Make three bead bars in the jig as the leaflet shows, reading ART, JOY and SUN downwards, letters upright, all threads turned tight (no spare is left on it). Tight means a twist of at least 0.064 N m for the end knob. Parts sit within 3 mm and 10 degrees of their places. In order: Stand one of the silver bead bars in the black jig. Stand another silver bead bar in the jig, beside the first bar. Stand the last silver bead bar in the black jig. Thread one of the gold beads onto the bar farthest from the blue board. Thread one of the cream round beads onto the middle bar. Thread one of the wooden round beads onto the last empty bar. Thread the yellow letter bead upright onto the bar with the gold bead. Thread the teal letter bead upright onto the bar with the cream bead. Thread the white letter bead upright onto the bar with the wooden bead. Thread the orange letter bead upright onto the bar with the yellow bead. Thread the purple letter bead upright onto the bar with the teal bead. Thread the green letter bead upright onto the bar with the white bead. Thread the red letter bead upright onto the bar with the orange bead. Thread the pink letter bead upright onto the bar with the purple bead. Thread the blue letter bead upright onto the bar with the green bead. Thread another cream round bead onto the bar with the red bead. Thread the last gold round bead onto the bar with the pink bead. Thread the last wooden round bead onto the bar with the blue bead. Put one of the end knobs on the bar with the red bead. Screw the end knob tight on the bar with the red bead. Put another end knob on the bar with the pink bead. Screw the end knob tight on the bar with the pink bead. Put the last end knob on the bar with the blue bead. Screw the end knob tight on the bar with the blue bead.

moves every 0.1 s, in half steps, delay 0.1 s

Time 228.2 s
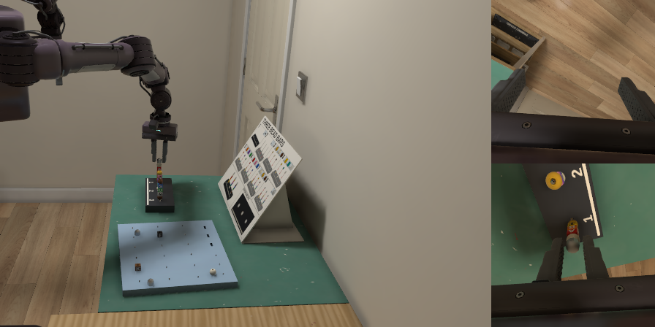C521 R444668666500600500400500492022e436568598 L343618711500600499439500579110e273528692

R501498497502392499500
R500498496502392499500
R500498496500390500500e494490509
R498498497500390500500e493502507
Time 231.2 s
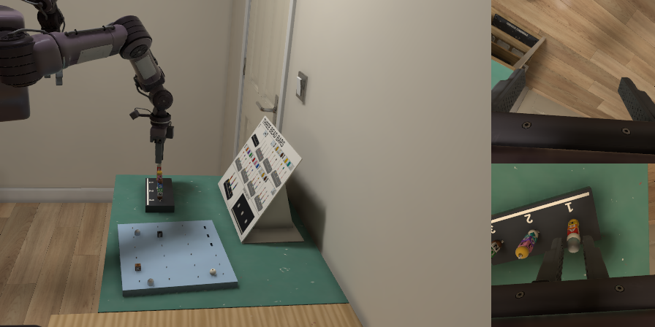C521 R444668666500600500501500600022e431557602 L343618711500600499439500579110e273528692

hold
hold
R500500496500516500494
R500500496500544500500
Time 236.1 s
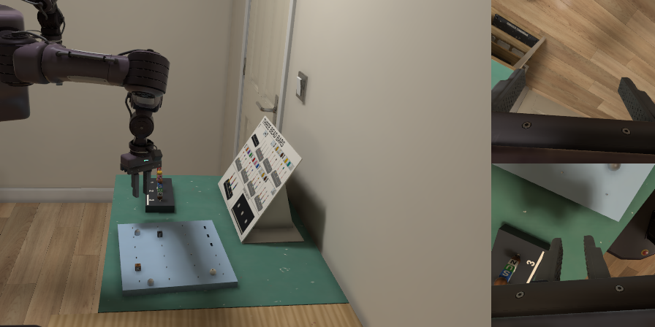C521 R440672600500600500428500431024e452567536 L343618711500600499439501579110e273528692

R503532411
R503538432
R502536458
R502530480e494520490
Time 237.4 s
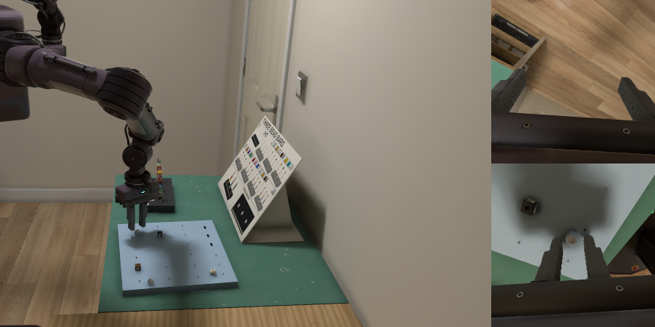C521 R442684579500600500428500430024e445573517 L343618711500600499439500579110e274528692

hold
hold
R499510498
R500520500
R499520498
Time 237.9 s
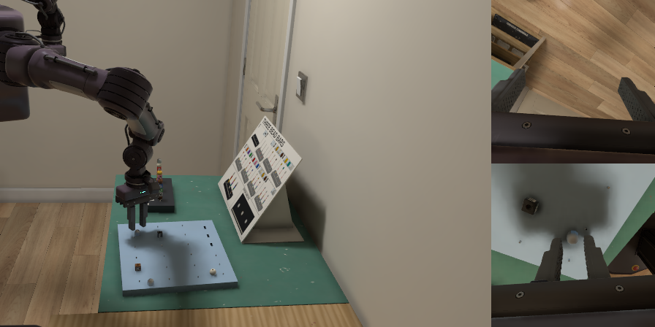C521 R442685579500600500428500430024e446573517 L343618711500600499439500579110e274528692

R499516498
R499508498
hold
hold
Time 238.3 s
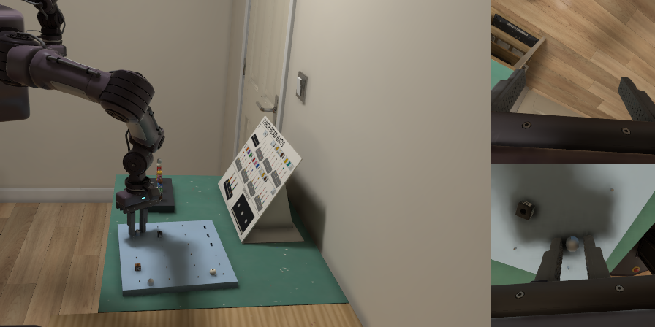C521 R442689579500600500428500430024e446575519 L343618711500600499439500579110e274528692

hold
R499500498500500500475
hold
hold
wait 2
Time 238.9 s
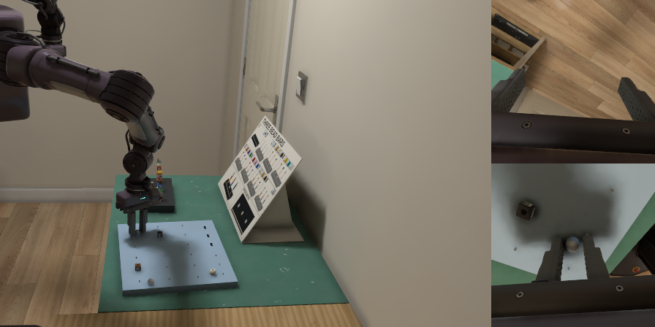C521 R442689579500600500428500430016e446575519 L343618711500600499439500579110e274528692

hold
R499486503500496500500
R499462506500490500500
R500448519500466500500
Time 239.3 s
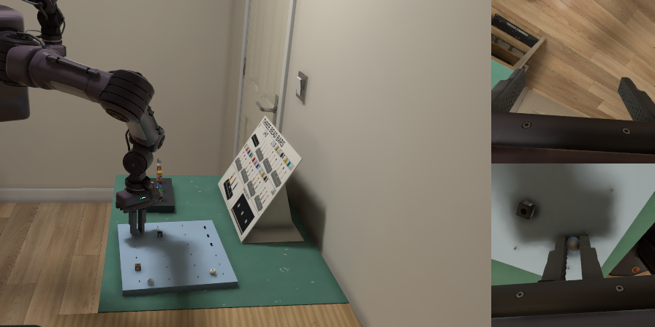C521 R442688579500600500429500430014e446575519 L343618711500600499439500579110e274528692

R501452539500428500500e516480533
R501460558500402500500e526474557
R503466569500392500500
R505468572500388500500
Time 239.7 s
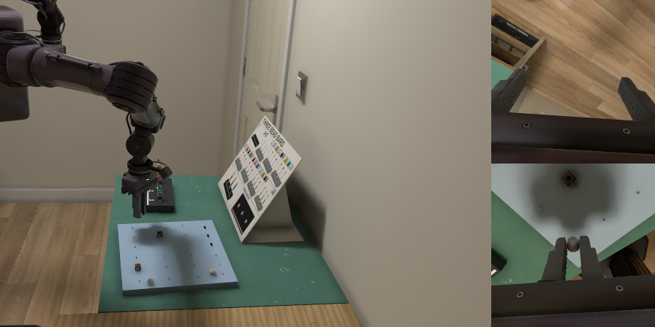C521 R443678587500600500471500404014e449570524 L343618711500600500439500579110e274528692

R504470571500388500500
R504468571502388499500e514472579
R505468572502388499500e509466579
R505468572502388499500e503468581
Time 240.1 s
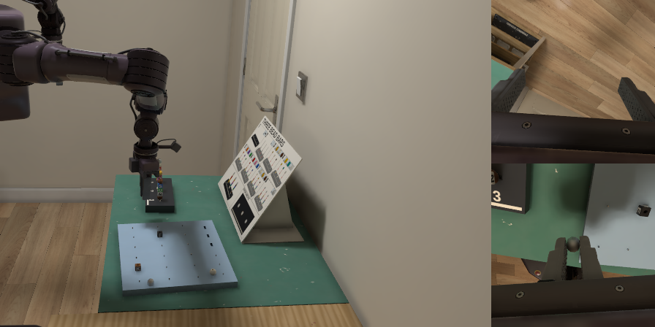C521 R444671604500600500553500415014e453565540 L343618711500600499439500579110e273528692

R504470575500388500500
R506470574500386500500
R506472574500386500500
R506472574502388499500
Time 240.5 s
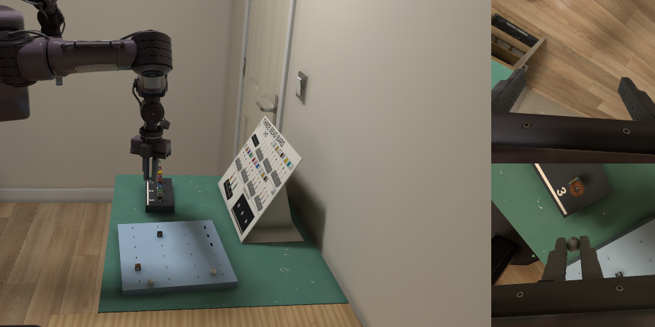C521 R445664621500600500599500486014e452557557 L343618711500600499439500579110e273528692

R508474573502388499500e478468578
R507476571500390500500e471466579
R507478568500394500500e472480569
R508488559500408500500e478502556
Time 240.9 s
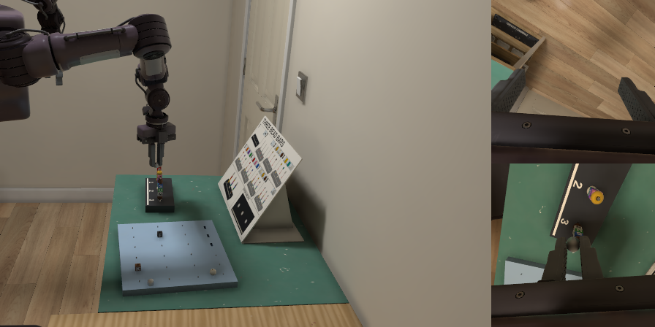C521 R446659638500600500575500566014e447550574 L343618711500600499439500579110e273528692

R507504545500426500500
R504516528503448501500
R501520513503472501500
R499516503500490500500
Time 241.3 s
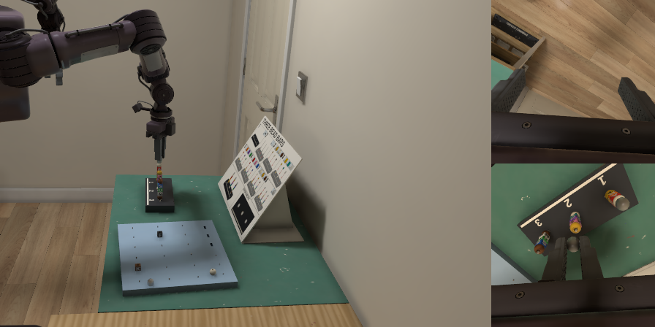C521 R447659649500600500527500596014e443551584 L343618712500600499439500579110e273528692

hold
hold
R500500496
hold
R500500496500498500500
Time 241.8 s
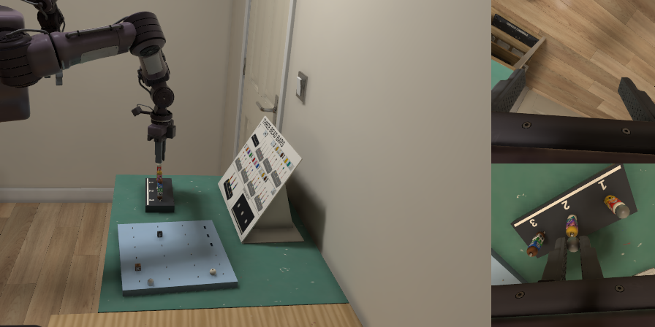C521 R447661650500600500523500597014e443552585 L343618711500600499439500579110e273528692

hold
R498510497
R498520497
R498522497
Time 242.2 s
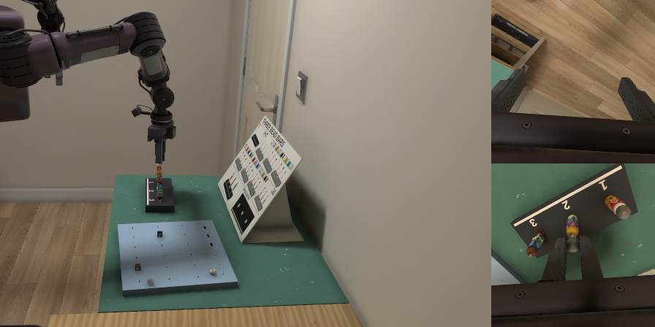C521 R447663649500600500522500598014e443552585 L343618711500600499439500579110e273528692

R501516497
R501512497
R498508497
R498504497
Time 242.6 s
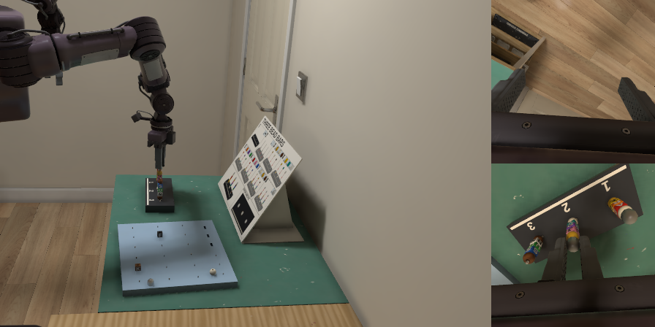C521 R447667649500600500522500598014e443555586 L343618711500600499439500579110e273528692

hold
hold
hold
R499500498500532500500
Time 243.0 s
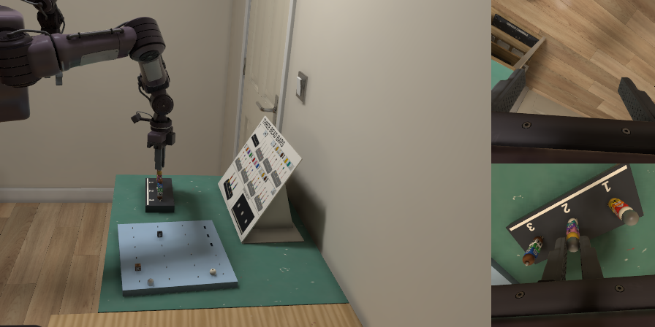C521 R447667649500600500522500598014e443555587 L343618711500600499439500579110e273528692

R499500498500566500500
R501502497500590500500
R500502496502606499500
R500502496502614499500
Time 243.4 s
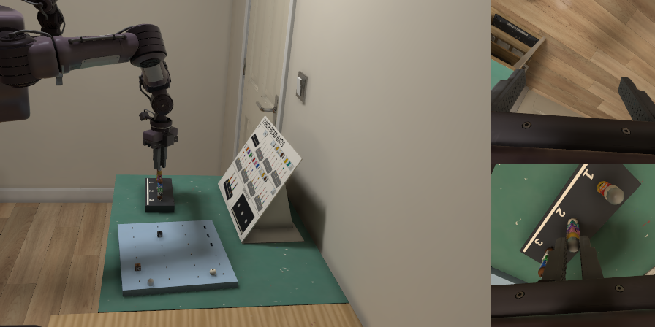C521 R447667650500600500569500573014e444559585 L343618711500600499439500579110e273528692

R501502497501614502500
R501502497501614502500
R501502497500614500500
R501502497500614500500
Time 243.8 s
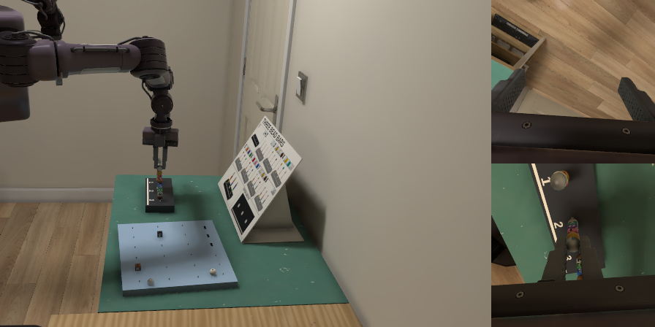C521 R447667650500600500600500494014e446566582 L343618711500600499439500579110e273528692

R500502496500614500500
R500502496500616500500e499510503
R500502496500616500500e498500504
R500502496500614500500e499504506
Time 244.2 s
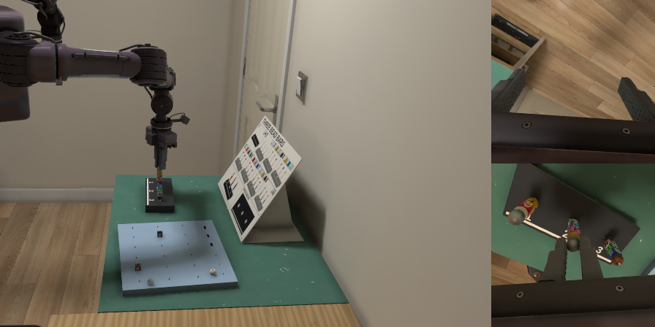C521 R447667649500600500560500420014e447571581 L343618711500600499439500579110e273528692

R500502496500614500500e499504506
R500502496500614500500e498506501
R500502496500614500500e499502506
R500502496500614500500e498502504
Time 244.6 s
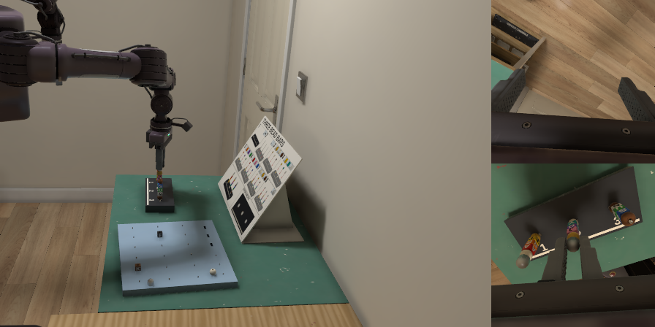C521 R447667649500600500477500403014e447571580 L343618711500600499439501579110e273528692

R500502496500614500500e498500504
R500502496500614500500e498500504
R500502496500614500500e499504506
R500502496500614500500e499502506
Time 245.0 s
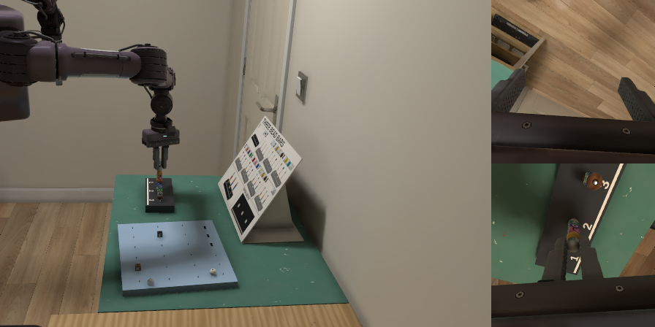C521 R447667649500600500411500455014e447571580 L343618711500600499439501579110e273528692

R498502497500614500500e498504504
R498502497500614500500e498504504
R500502496500612500500e498500504
R500502496500606500500e498506501
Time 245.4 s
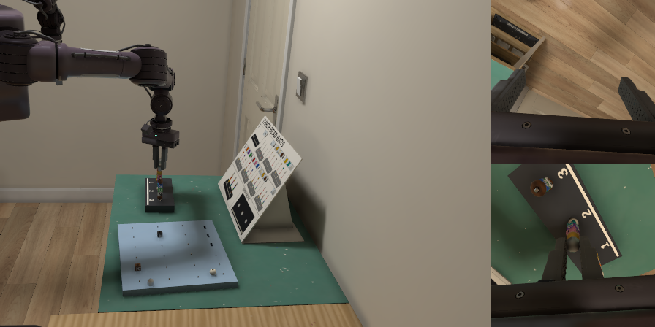C521 R447667649500600500408500539014e447571580 L343618711500600499439500579110e273528692

R498502497500594500500
R498502497500558500500
hold
hold
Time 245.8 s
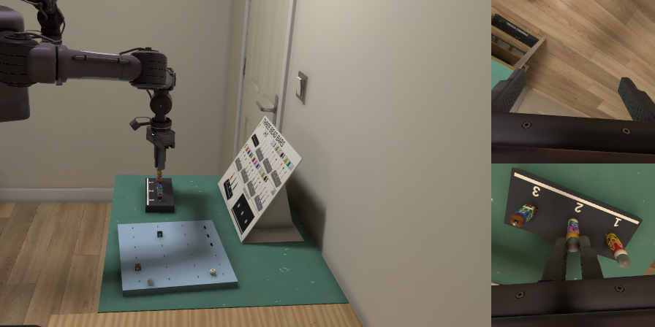C521 R447667649500600500443500582014e447573580 L343618711500600499439500579110e273528692

hold
R500502496500500500510
R500502496500500500507
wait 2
R501498497500482500500
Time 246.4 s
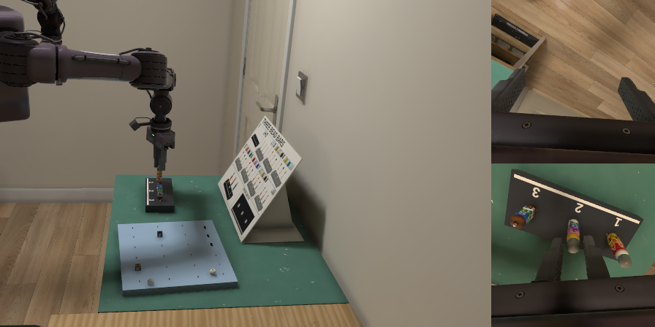C521 R447668649500600500443500582024e447573580 L343618711500600499439500579110e273528692

R499496498500454500500e496486509
R499496498500426500500
R501498497500406500500e495474515
R501500497500394500500
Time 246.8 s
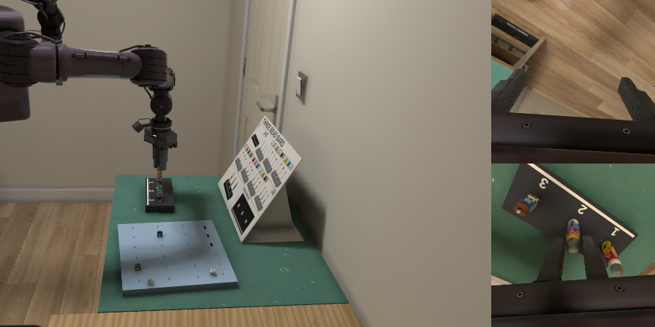C521 R447668649500600500420500560021e447571581 L343618711500600499439500579110e273528692

R499498498503392501500
R498500497501392502500
R500498496500390500500e490468518
R501498497500390500500
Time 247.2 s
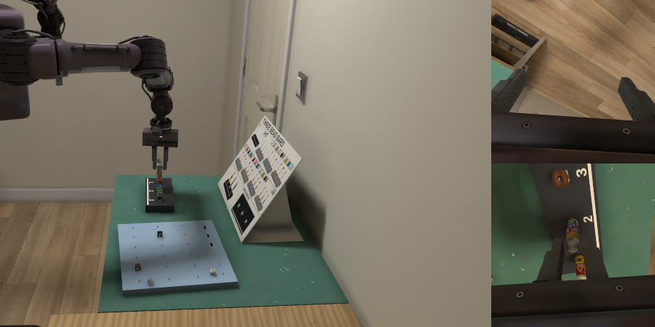C521 R447668649500600500402500482021e446565582 L343618711500600499439501579110e273528692

R499498498500392500500
R498498497502392499500
R498498497502390499500e494488509
R501498497500392500500e495500508
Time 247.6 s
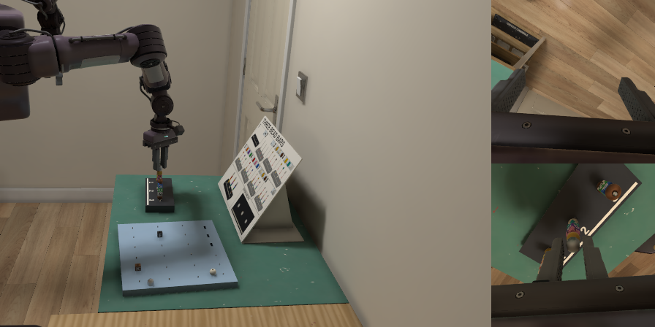C521 R447668649500600500448500415021e444558585 L343618711500600499439501579110e273528692

R501500497500392500500e497506507
R501498497500392500500e499506503
R498498497500390500500e499504503
R498498497500390500500e499504503
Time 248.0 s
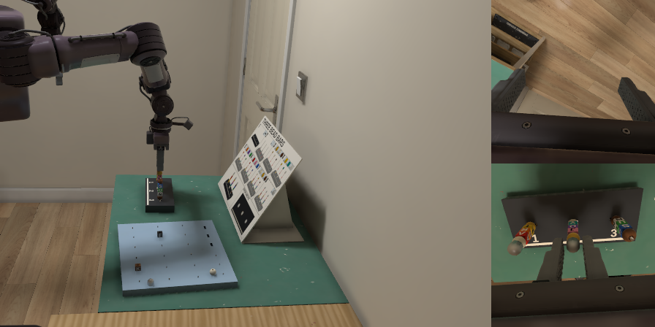C521 R447668649500600500528500404021e444558585 L343618711500600499439500579110e273528692

R501500497500392500500e499504503
R501500497500392500500e499506503
R501500497500390500500e498500504
R501498497500390500500e500500500
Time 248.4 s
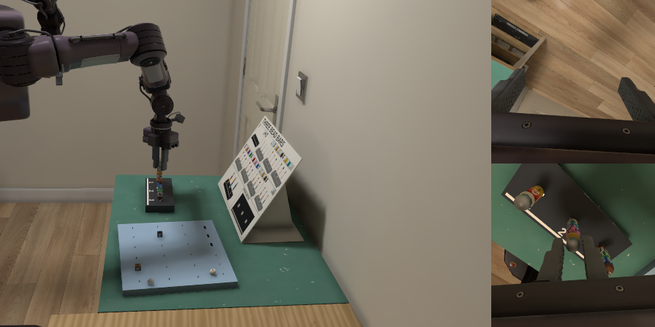C521 R447668649500600500590500457021e444558585 L343618711500600499439500579110e273528692

R498498497500390500500e498498504
R498498497500392500500e498498504
R499498498500392500500e498500504
R501498497500392500500e499504503
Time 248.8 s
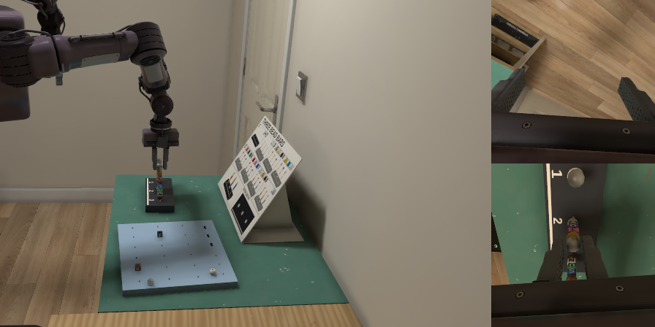C521 R447668649500600500592500539021e444558586 L343618711500600499439500579110e273528692

R500500496500390500500
R500500496500394500500
R499498498500402500500
R499498498500428500500
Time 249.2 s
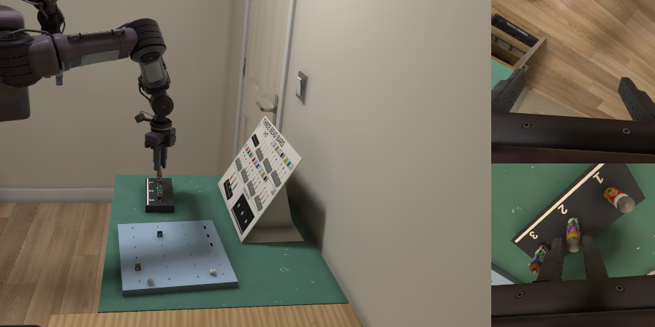C521 R447668649500600500534500594021e443555587 L343618711500600499439500579110e273528692

R498498497500468500500
R498498497500492500500
hold
hold
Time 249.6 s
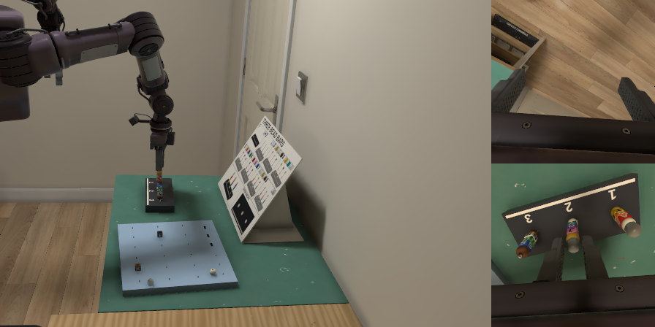C521 R447668649501600500501500600021e441552588 L343618711500600499439501579110e273528692

hold
hold
R500498496
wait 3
R500500496500500500488
hold
hold
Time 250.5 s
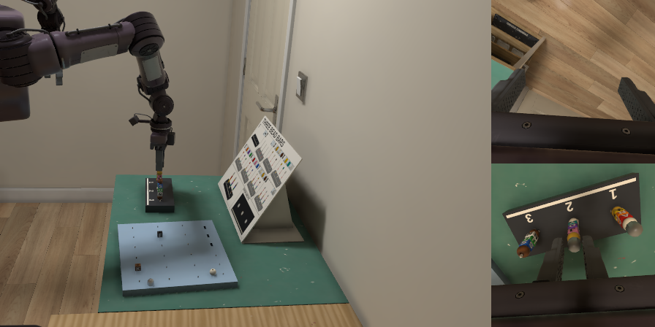C521 R447668649501600500502500600021e441552588 L343618711500600499439500579110e273528692

hold
R499498498
hold
R499498498501516502494
R499498498501546502500
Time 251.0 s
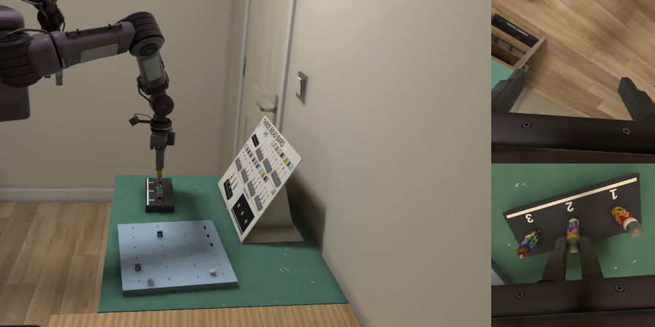C521 R447668649500600500502500600014e441552588 L343618711500600499439500579110e273528692

R499498498500574500500
R499498498500594500500
R501500497502604499504
R501500497502608499500
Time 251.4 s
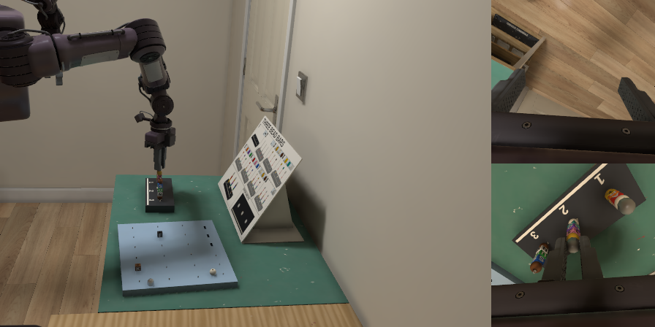C521 R447668649500600500551501586014e443557586 L343618711500600499439500579110e273528692

R501498497500610500500
R501498497500610500500
R501500497502608499500
R500500496501608497500
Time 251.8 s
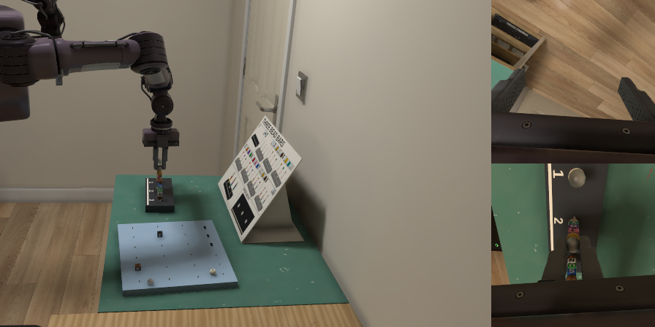C521 R447668649499600500598501519014e446564583 L343618711500600499439500579110e273528692

R500498496499610498500
R501498497500610500500
R501500497500608500500e498516501
R500500496500608500500e499506506
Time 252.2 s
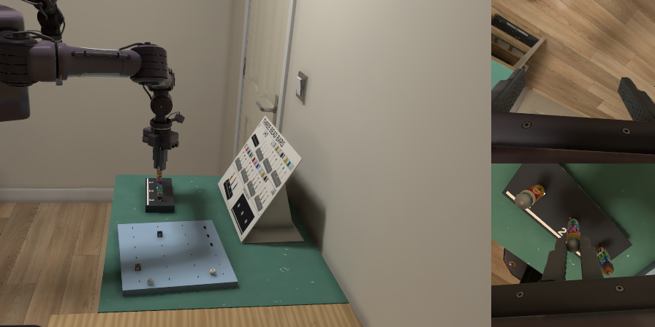C521 R447668649500600500580500440014e447571580 L343618711500600499439501579110e273528692

R498500497500608500500e498500508
R498498497500610500500e499506506
R498498497500610500500e498502504
R500500496500608500500
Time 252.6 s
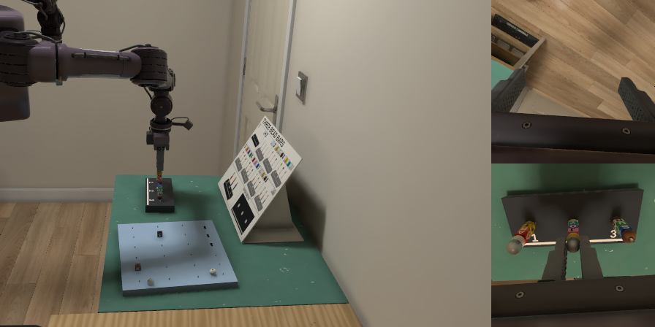C521 R447668649500600500509500400014e447571580 L343618711500600499439500579110e273528692

R498498497500608500500e497502507
R498498497500610500500e497498511
R499498498498610501500e495498510
R499498498501610502500e498498508
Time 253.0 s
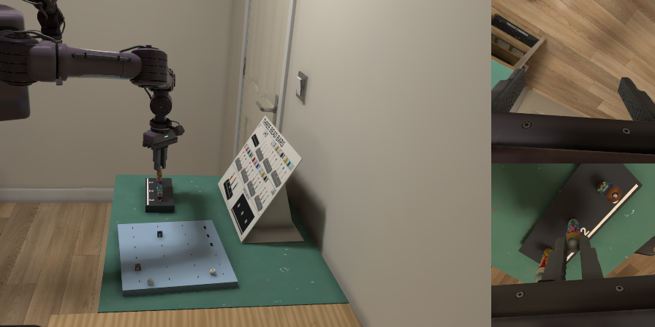C521 R447668649501600500433501426014e447572580 L343618711500600499439500579110e273528692

R500498496500608500500e498500504
R500498496500608500500e498502508
R500500496500610500500e497498507
R498498497500610500500e497500502
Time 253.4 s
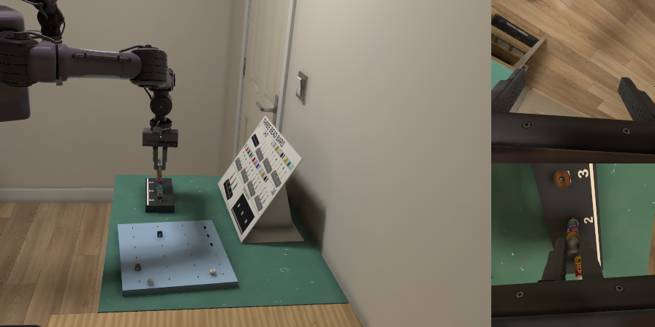C521 R447668649500600500400500501014e447571580 L343618711500600499439500579110e273528692

R498498497500604500500
R501500497500598500500
R501500497501574502500
R500498496501534502500
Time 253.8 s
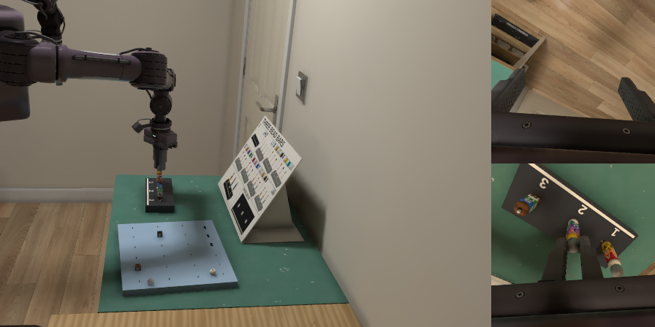C521 R447668649500600500431501572014e447574580 L343618711500600499439500579110e273528692

hold
hold
R498498497499500498510
R499498498499500498507
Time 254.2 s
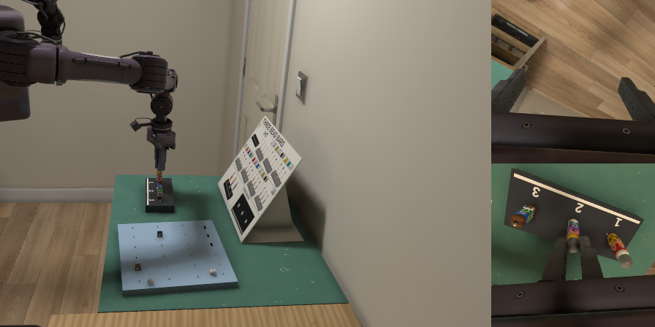C521 R447668649499600500443500582014e447575579 L343618711500600499439500579110e273528692

hold
hold
hold
hold
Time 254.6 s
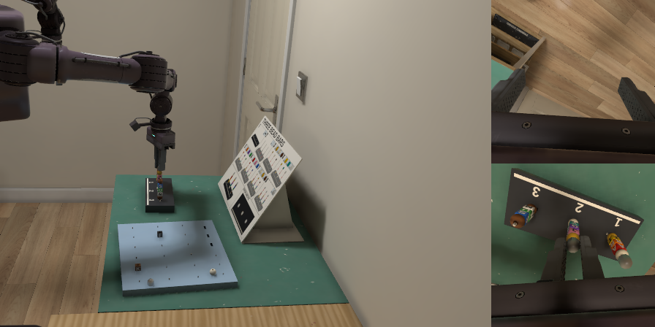C521 R447668649500600500443500582021e447575580 L343618711500600499439500579110e273528692

R500500496500494500500
R498500497500470500500e498490504
R498498497501440502500
R499496498501414502500
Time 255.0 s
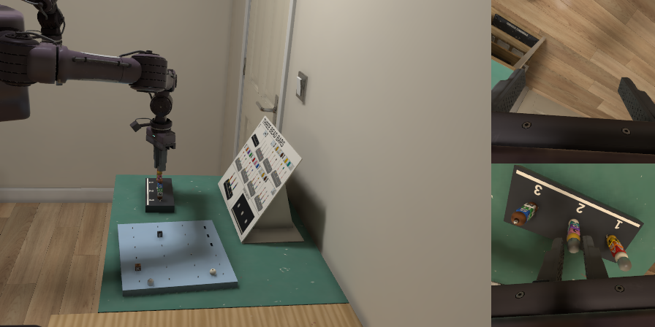C521 R447668649500600499435501576021e447574580 L343618711500600499439500579110e273528692

R501498497502400499500e498474513
R501500497502394499500
R500498496500392500500
R498498497500390500500e495470515
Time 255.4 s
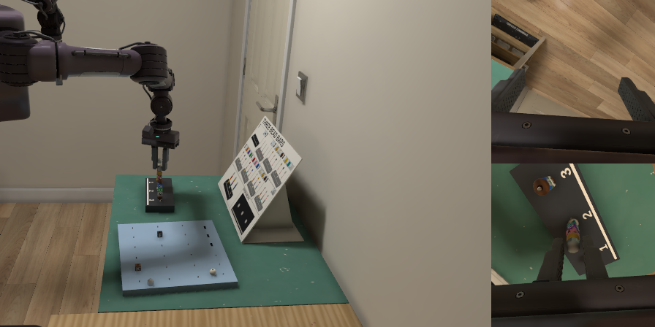C521 R447668649500600500401500513021e447569581 L343618711500600499439500579110e273528692

R499498498500390500500
R499498498500390500500
R500500496500392500500
R501498497502392499500e490470514
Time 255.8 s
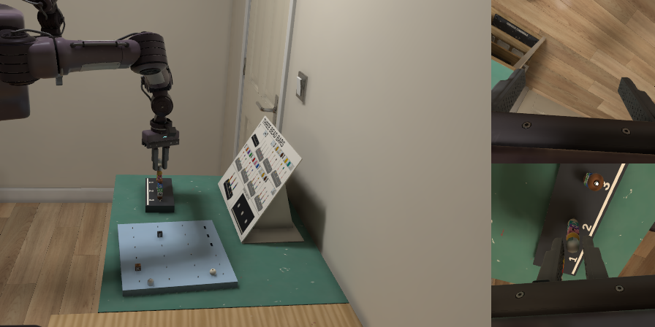C521 R447668649500600500424500435021e445563583 L343618711500600499439501579110e273527692

R498498497502390499500e491482512
R500496496500392500500e498498504
R500498496500392500500
R501500497500392500500e497502507
